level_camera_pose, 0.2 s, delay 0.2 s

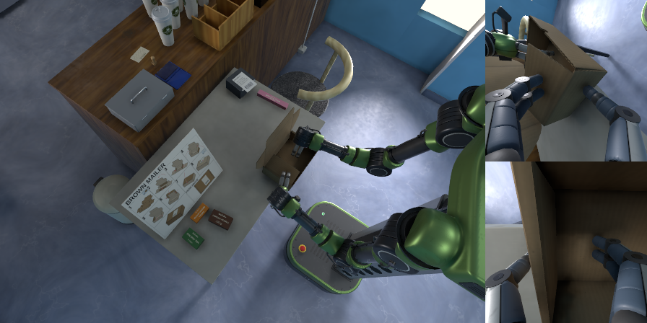R 343 1371 657, 0 100 -2, -50 -1 -86, 78, tips 0 -48 146, 12 47 146, -12 48 146. L 246 1320 453, 29 57 77, -6 82 -58, 60, tips 0 35 145, 12 -43 147, -12 -42 147. Base. Camera 2170, 3 92 39, 100 -4 0
R586843414500600498450499414078t500500500i500500500m500500500 L561830363529557577494582442060t500500500i500500500m500500500 B500500500

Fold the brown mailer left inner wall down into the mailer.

R586846414503600501449502414086i500501500m500513500 L561833367504578562476561425074t500513501i500494500m500493499
